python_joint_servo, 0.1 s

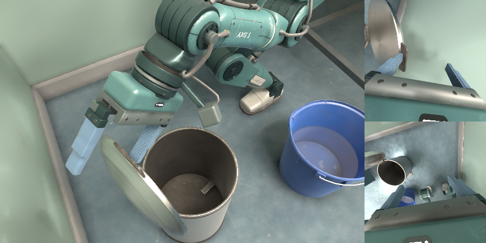R joints 92 -2 -87 69 -89 94 -109, 474 77 735, 0 0 -100, 0 -100 0, 110. L joints 23 17 17 96 9 -75 91, 583 449 657, 71 22 -67, 64 20 75, 110. Torso joints 138. Camera 567 655 1020, -23 -49 -84, -89 46 -2
right.servo_j([1.603, -0.030, -1.517, 1.211, -1.559, 1.632, -1.896])
right.gripper.move(0.110)
left.servo_j([0.408, 0.289, 0.289, 1.673, 0.154, -1.302, 1.583])
left.gripper.move(0.110)
torso.move(0.138)

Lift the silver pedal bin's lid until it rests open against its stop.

left.servo_j([0.409, 0.287, 0.290, 1.669, 0.154, -1.297, 1.583])
